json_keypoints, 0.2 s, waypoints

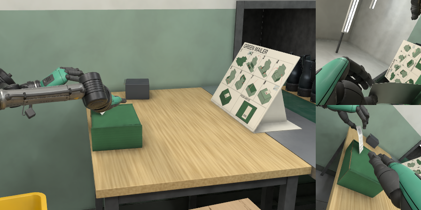R 551 -211 861, 9 32 -94, 25 91 33, 30, tips 55 104 74, 27 144 97, 4 153 102, -18 145 98, -40 124 84. L 510 56 912, 84 39 -37, -49 27 -83, 17, tips 15 -30 124, 21 -62 126, 4 -62 125, -12 -63 122, -28 -65 109. Base. Camera 484 -1168 1211, 22 93 -29, 97 -23 0
{"right": {"points": [540.4, -249.4, 974.3, 544.9, -233.3, 852.9, 557.4, -188.3, 869.4], "thumb": [55.3, 103.9, 74.1], "index": [26.9, 143.6, 96.7], "middle": [4.2, 153.5, 101.8], "ring": [-17.7, 144.8, 97.6], "little": [-39.8, 124.3, 83.7]}, "left": {"points": [409.1, 9.1, 957.3, 501.0, 60.8, 897.1, 519.2, 50.7, 927.6], "thumb": [14.9, -29.9, 124.5], "index": [20.6, -61.7, 125.6], "middle": [4.2, -62.0, 125.1], "ring": [-12.2, -62.5, 121.9], "little": [-27.5, -64.5, 109.2]}, "base": [0.0, 0.0, 0.000]}

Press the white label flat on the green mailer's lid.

{"right": {"points": [551.9, -243.3, 973.0, 555.6, -231.0, 851.2, 566.6, -185.0, 866.3], "thumb": [55.2, 104.1, 74.2], "index": [27.0, 143.1, 97.2], "middle": [4.1, 153.3, 102.2], "ring": [-17.6, 144.4, 97.9], "little": [-39.9, 124.5, 83.7]}, "left": {"points": [427.3, -14.1, 961.3, 515.8, 43.3, 901.1, 534.6, 34.4, 931.5], "thumb": [15.2, -30.1, 124.6], "index": [20.6, -61.6, 125.6], "middle": [4.2, -62.1, 125.0], "ring": [-12.2, -62.2, 121.9], "little": [-27.3, -64.8, 109.1]}}
